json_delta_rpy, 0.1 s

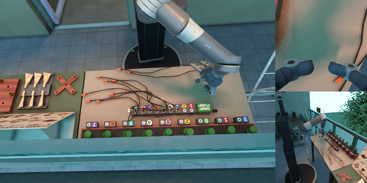R 543 205 82, -18 -4 -98, -97 -15 18, 24, tips 0 -25 158, 30 125 157, 0 22 160, -30 123 159. Base. Camera 961 -172 1009, -42 0 -91, 13 99 -7

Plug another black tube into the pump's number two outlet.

{"arm": {"position": {"x": -6.3, "y": 7.2, "z": 0.4}, "rotation": {"roll": 0.9, "pitch": 0.2, "yaw": -3.9}}}
